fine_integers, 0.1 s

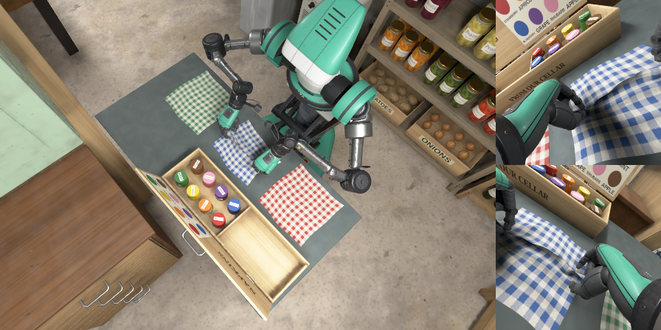R 491 -93 24, -1 15 -99, 100 3 0, 18, tips 15 24 124, 15 70 125, 7 44 72, -10 41 65, -21 39 60. L 507 97 15, 0 -14 -99, -100 3 0, 0, tips 16 -37 123, 20 -51 124, 7 -45 62, -10 -43 56, -22 -42 51. Base. Camera 922 387 1264, -29 -24 -93, -73 68 5
49079,-9276,2372,-21117,-21751,-1528,1788,1461,2414,12393,1480,7038,12524,658,4365,7240,-986,4100,6486,-2129,3941,5954,50686,9708,1451,21172,-21829,1499,0,1608,-3654,12306,2036,-5093,12401,662,-4470,6238,-981,-4273,5568,-2181,-4164,5082,0,0,0

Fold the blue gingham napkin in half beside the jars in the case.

49103,-9279,2031,-21115,-21752,-1511,1770,1450,2429,12393,1463,6990,12522,655,4386,7341,-986,4005,6546,-2073,3958,5909,50654,9832,1155,21177,-21822,1411,0,1732,-5249,11691,1966,-3617,11697,660,-4472,6229,-991,-4294,5536,-2115,-4086,5153,3,1,0
